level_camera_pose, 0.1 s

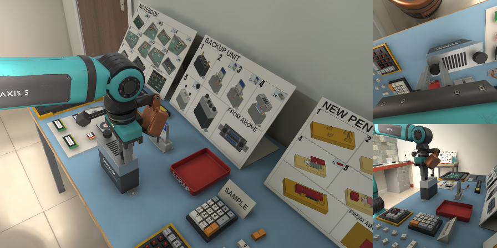R -118 519 505, -1 100 0, -57 0 82, 23. Camera 651, 5 63 78, 100 -8 0
R471630376499600500443500582023

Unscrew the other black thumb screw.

R471630376500600500404500529000
